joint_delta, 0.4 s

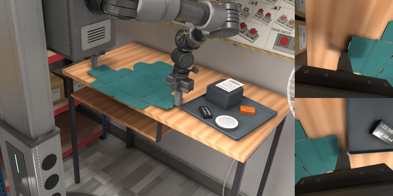R joints 75 26 -119 92 -56 -14 -25, 467 -222 824, 0 -1 -100, 0 -100 1, 0. L joints 75 36 -119 93 -54 -14 -34, 466 296 824, 0 1 -100, 0 -100 -1, 0. Torso joints 861. Base. Camera -614 -887 1584, 68 52 -51, 63 -77 5

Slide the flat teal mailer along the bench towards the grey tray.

R526495517535468508538500 L527497515539467504539500 B500500500
